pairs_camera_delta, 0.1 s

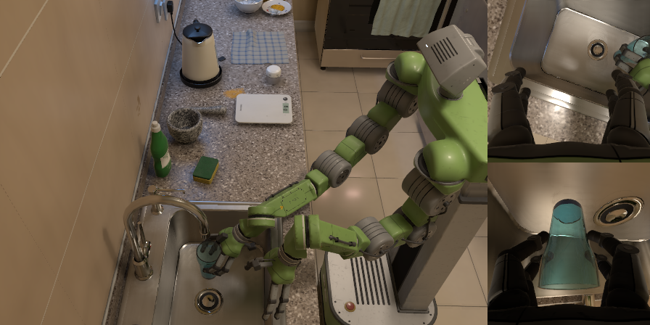R -111 313 1485, -65 60 47, 20 72 -66, 57, tips 19 -37 146, 18 36 146, -18 36 146, -18 -37 146. L 50 340 1237, -39 70 59, -30 -71 64, 126, tips 18 74 147, 18 -74 147, -18 -74 147, -18 74 147. Camera 2112, 0 -68 -74

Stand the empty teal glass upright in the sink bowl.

R: position x=+0 y=+0 z=+0 rotation rx=+0.0 ry=+0.0 rz=+0.0 grip=+1 thumb thumb_x=+0 thumb_y=-1 thumb_z=+0 index index_x=+0 index_y=+1 index_z=+0 middle middle_x=+0 middle_y=+1 middle_z=+0 ring ring_x=+0 ring_y=-1 ring_z=+0 | L: position x=+0 y=+0 z=+0
